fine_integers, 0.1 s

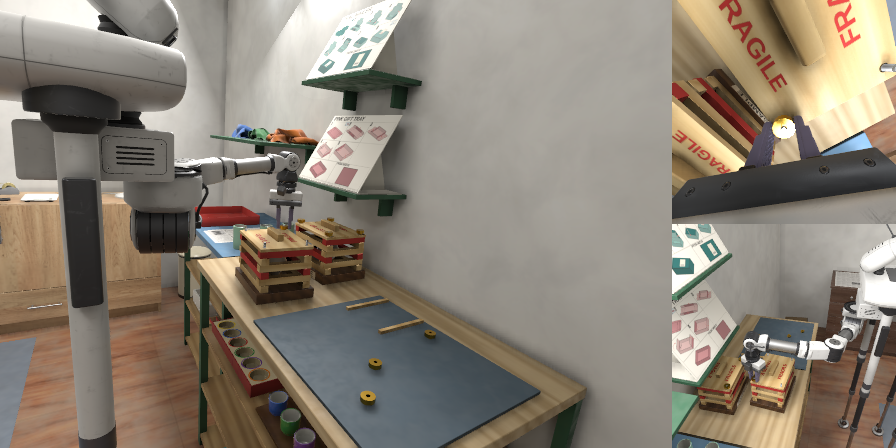R 698 414 186, 0 0 -100, -92 40 0, 29. Base. Camera 116 -753 490, 55 80 -21, 83 -55 9
69786,41421,18572,17181,-26289,-56,2861,0,0,0

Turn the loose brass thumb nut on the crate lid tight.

69839,41336,18572,14826,-27689,-57,1795,-8,3,-1
